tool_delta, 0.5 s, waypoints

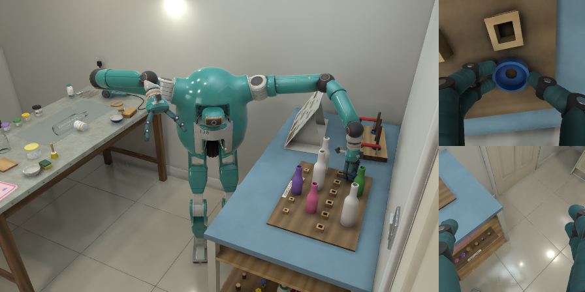R -213 688 1255, 32 65 -70, -91 0 -42, 126, tips 0 -75 146, 12 74 147, -12 74 147. L 598 1010 1406, 9 99 -8, 66 0 75, 36, tips 0 27 145, 12 -26 146, -12 -27 147. Base. Camera 1037, -1 51 86, 100 1 0

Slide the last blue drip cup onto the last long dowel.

R500500500t500500500i500500500m500500500 L497501480500500500485t500495499i500504499m500506499 B500500500
